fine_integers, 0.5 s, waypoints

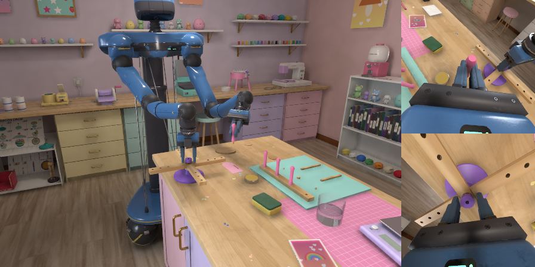R 689 -29 88, 0 0 -100, 37 93 0, 41. L 750 162 206, 59 -59 -55, -71 -71 0, 12. Base. Camera 1737 -382 594, -88 35 -33, 37 93 -1
68868,-2940,8814,5924,30849,8,4055,74971,16170,20642,22964,-9509,12368,1198,0,0,0

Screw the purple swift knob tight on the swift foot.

68934,-2935,8804,-11932,29067,21,4055,74966,16184,20647,22966,-9512,12371,30,-8,-4,-2
